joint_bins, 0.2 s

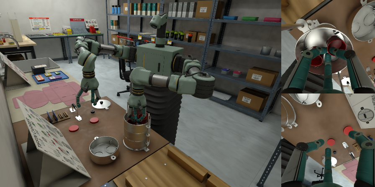R joints 106 26 -103 91 -107 101 -67, 532 -118 1049, 0 0 -100, 13 -99 0, 54, tips 0 -21 147, 58 33 147, -15 8 147. L joints 93 35 -91 114 -125 107 31, 454 130 999, 5 -1 -100, 97 -24 5, 6, tips 0 12 147, 9 -5 146, -9 -5 146. Torso joints 398. Base. Camera 1037 555 1499, -74 -51 -43, -58 81 4

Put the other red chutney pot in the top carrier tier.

117 144 124 154 117 116 145 96 128 128 128 128 128 128 128 128 128 145 129 131 124 142 136 105 20 128 128 128 128 128 128 128 128 128 128 128 128 128
